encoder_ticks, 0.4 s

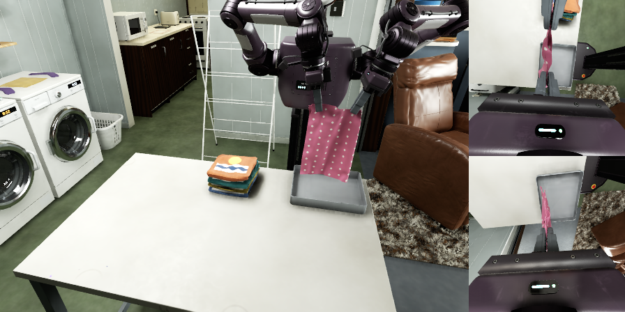R joints 137 15 -110 88 -69 49 81, 473 20 1168, 0 23 -97, -100 1 1, 3. L joints 147 39 -124 101 -63 53 69, 472 126 1169, 0 -37 -93, -100 0 0, 4. Torso joints 705. Base. Camera 1389 -27 1513, -84 -20 -51, -23 97 -1
3606,2215,802,3048,1267,2606,2966,3,3720,2495,632,3202,1336,2649,2832,4,705,0,0,2048

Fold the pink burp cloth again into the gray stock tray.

3561,2204,815,3066,1299,2554,3001,3,3688,2533,635,3226,1315,2603,2801,4,705,0,0,2048
